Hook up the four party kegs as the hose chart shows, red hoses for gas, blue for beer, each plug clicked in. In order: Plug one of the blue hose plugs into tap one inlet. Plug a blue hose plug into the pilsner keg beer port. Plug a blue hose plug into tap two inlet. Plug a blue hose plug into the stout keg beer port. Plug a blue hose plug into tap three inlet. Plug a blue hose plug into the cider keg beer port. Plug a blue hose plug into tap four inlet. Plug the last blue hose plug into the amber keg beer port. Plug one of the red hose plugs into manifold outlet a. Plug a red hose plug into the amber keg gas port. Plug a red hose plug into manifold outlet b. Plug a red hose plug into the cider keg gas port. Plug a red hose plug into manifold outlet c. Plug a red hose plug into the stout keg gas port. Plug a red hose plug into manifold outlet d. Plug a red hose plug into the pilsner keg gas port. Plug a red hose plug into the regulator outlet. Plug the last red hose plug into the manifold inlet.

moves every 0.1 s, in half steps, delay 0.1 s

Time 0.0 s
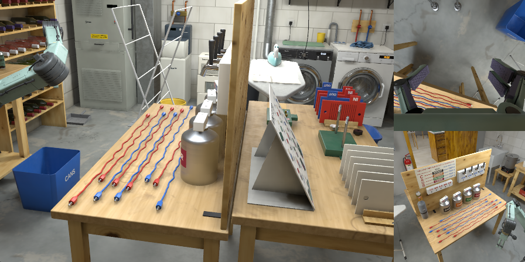C521 R347614673500600500473500596120e374578591

hold
R500494500
R500482500e500482500
R500468500e500466500
R500464500e501462499
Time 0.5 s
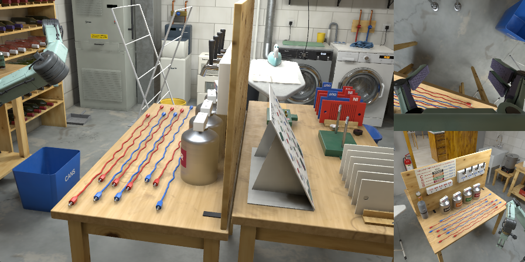C521 R347611673500600500473500596120e374577591

R500476500e500476500
Re500490500
hold
hold
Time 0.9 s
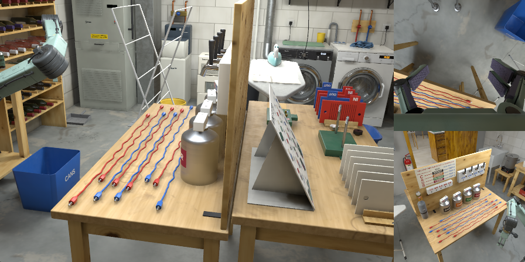C521 R347607673500600500473500596120e374572591

R506500492500504500460
R513498482499510499460
R528502462497518500460
R541506450499526499460
R555516445510542502460
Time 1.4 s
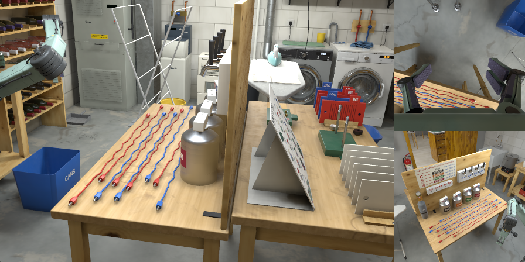C521 R350607669500600499480501598108e373572587

R564524445521556505460
R571528438524560505460
R572526428518556502460
R573524420511552497460e434530402
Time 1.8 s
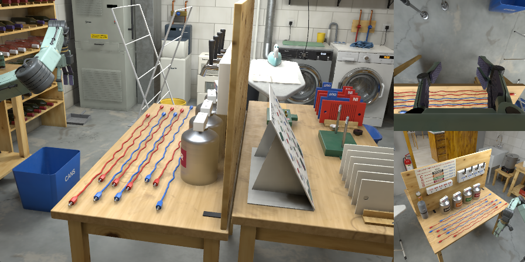C521 R362611658499599510515490598072e367581567

R573522411504550496464e417496410
R574520404497548494500e417482424
R572516401495544491500e431492445
R573516400492542491500e443502455
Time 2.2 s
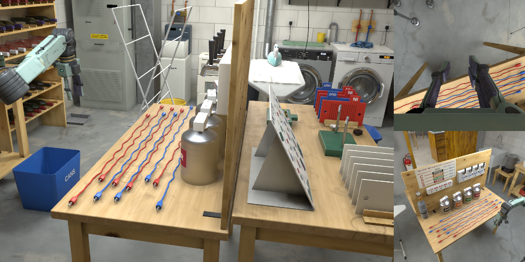C521 R376616643505599515545485588041e352584548

R575518393490540490500e447504462
R575516393490536490500
R575516393488534490500
R575516393489532491500
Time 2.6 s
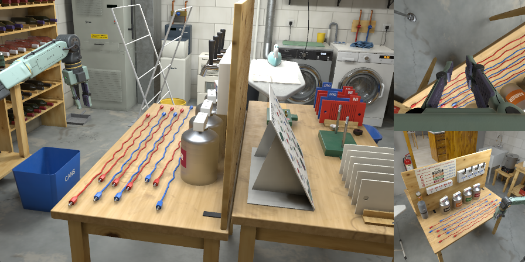C521 R392620619515599506569485571027e341585540

R575516393489528491500e475504485
R575516390489526494500e478498488
R576516392489524494500e489500494
R578516390490524496500e499502499
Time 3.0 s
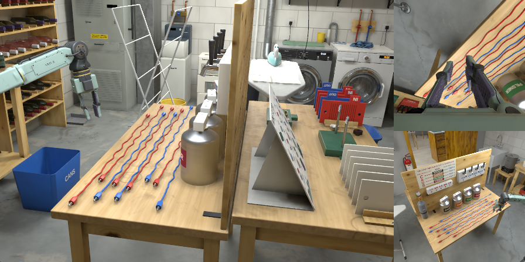C521 R408623597519598496582486556027e335586536

R578518390490522498500e508504503
R578516393491522503500e517502509
R578516393493522504500e529502516
R575520401494520506500e540504522
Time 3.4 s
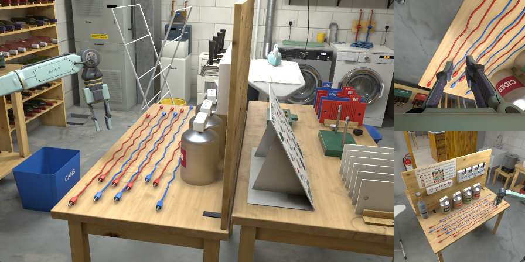C521 R423627574518598487590489542027e337587537

R569526410493516507500e547508527
R561534425494512511500e553510532
R547536447495508513500
R529532472496506507500
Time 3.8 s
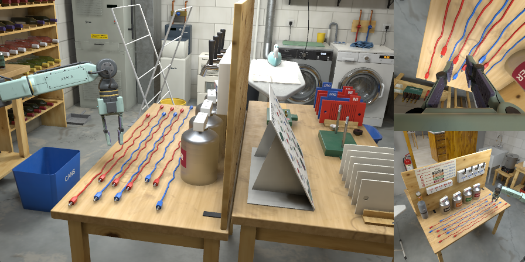C521 R437632555509598482595496530027e346589542

R512526492496504501500
R504514502
R503506503
hold
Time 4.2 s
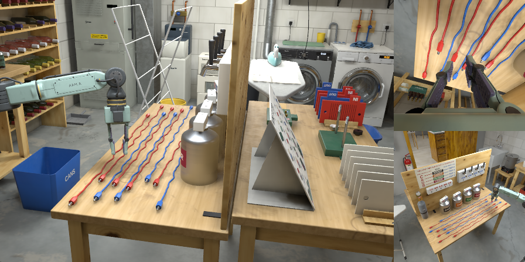C521 R440637551505598480596500527027e350591545

hold
hold
hold
B502501498
B509503493
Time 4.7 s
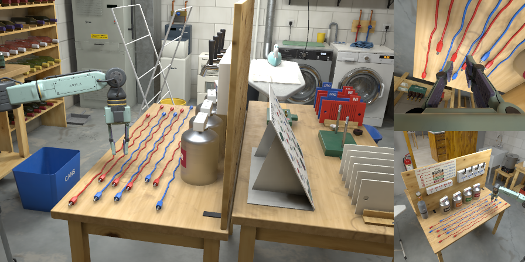C521 R441637551505598480596500527027e350591545

B520507484
B532511475
B542514467
B551516461
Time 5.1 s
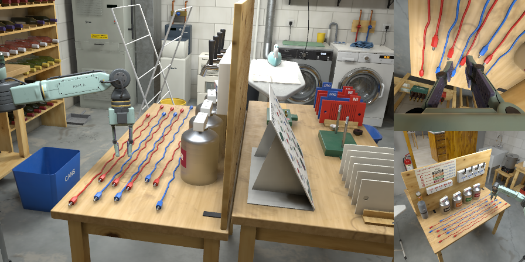C521 R446637546505598480597500522027e354591545

B558518456
B563520451
B566521448
B567521448
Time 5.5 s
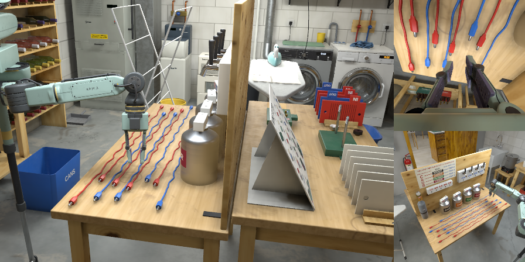C521 R457637535502598479599500511027e367591544

B566520449
B563519451
B560518453
B553517458
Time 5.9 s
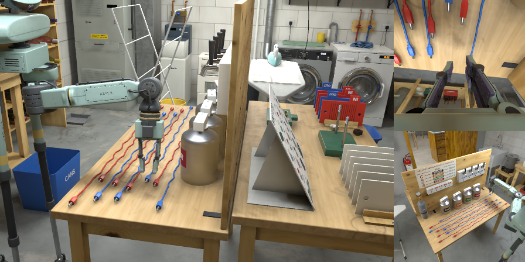C521 R471637517499598479600500495027e382591540

B545515465
B535512472
B525508480
B514505489
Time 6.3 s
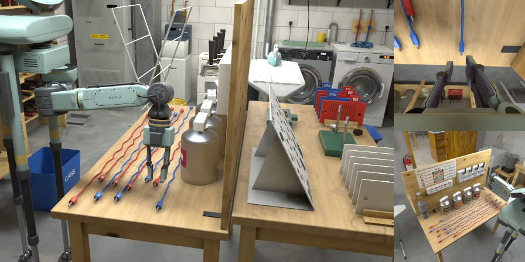C521 R478638505496598479599500485027e392591537

hold
hold
hold
hold
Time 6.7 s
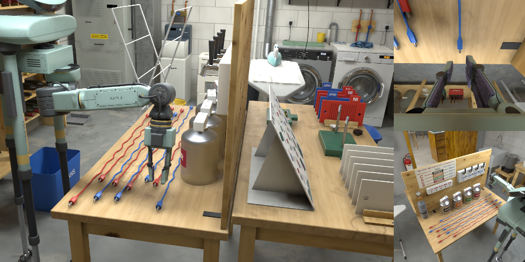C521 R479637504496598479599500484027e394591536

hold
hold
hold
R501514504
R503530511
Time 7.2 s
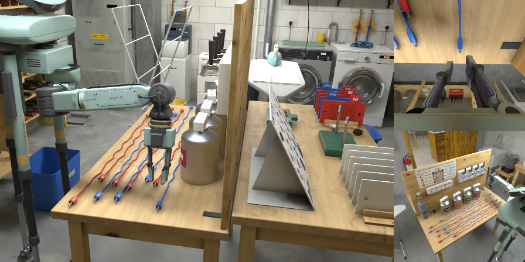C521 R479637503496598479599500484027e394591536

R504556518500498500500
R505572523
R505580523e494536494
R504572518e496530496
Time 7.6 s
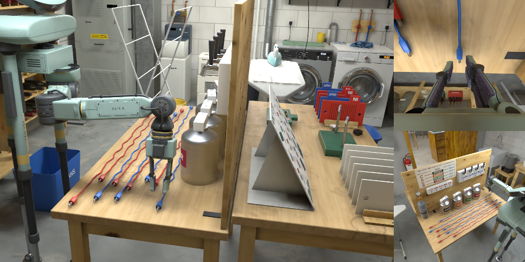C521 R480649508497598479599500485027e393597535

R501556507e494526497
R500542503501498499500e497520497
R500526500
R500512500
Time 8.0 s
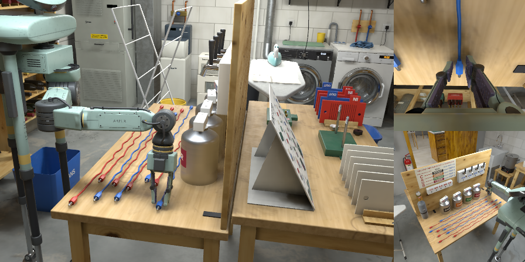C521 R480661509497598480599500486027e392602534

R500504500
hold
R500504500500500500473
hold
hold
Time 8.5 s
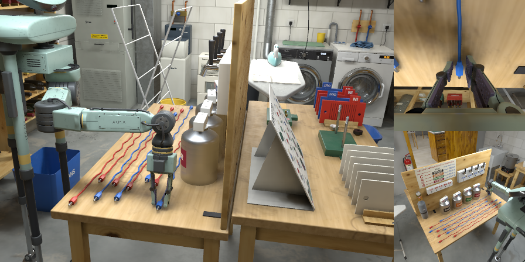C521 R480661509497598480599500486027e392603534

hold
hold
hold
hold
